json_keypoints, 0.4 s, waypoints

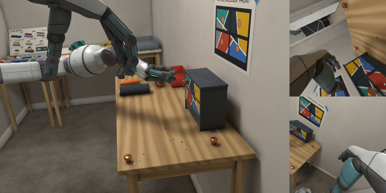R 687 -249 414, 0 0 -100, 100 0 0, 119, tips 21 -14 152, 30 130 154, 6 130 155. L 928 248 233, 99 2 -16, 0 100 9, 45, tips 22 -25 153, 34 -91 155, 9 -90 154. Base. Camera 749 -716 536, 7 92 -38, 99 -10 -7
{"right": {"points": [687.0, -249.3, 534.3, 617.4, -249.2, 414.3, 756.4, -249.3, 414.2], "thumb": [21.3, -13.6, 151.9], "index": [29.9, 129.6, 153.6], "middle": [5.8, 130.2, 154.5]}, "left": {"points": [809.5, 245.6, 251.9, 927.8, 280.3, 235.6, 928.1, 215.1, 229.7], "thumb": [21.9, -24.8, 153.1], "index": [34.0, -90.8, 154.6], "middle": [8.7, -90.4, 153.9]}, "base": [0.0, 0.0, 0.000]}

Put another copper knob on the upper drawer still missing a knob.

{"right": {"points": [687.3, -249.4, 533.9, 617.7, -249.3, 414.0, 756.7, -249.3, 413.9], "thumb": [21.2, -13.5, 151.9]}, "left": {"points": [825.4, 216.6, 268.5, 937.7, 247.9, 225.2, 945.0, 187.8, 249.8], "thumb": [21.7, -24.9, 153.1], "middle": [8.7, -90.5, 153.9]}}
